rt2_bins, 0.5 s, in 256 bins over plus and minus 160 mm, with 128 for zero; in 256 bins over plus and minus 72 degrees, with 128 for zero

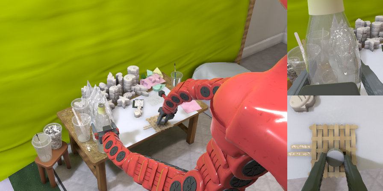R 728 -147 26, 37 -7 -92, -20 -98 -1, 33. L 781 164 130, 93 -25 -26, -25 -97 0, 72. Camera -159 628 1099, 64 -47 -61, -58 -82 2

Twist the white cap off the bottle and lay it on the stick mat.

0 126 129 135 128 128 128 77 125 128 133 127 127 128 0
